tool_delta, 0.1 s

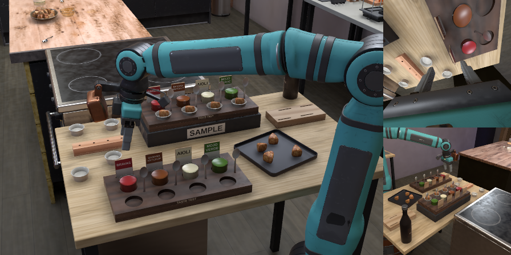R -180 641 1064, -20 98 0, 17 3 -99, 63. Camera 1587, 0 50 87, 100 0 0

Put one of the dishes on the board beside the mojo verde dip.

R486449533502487511500
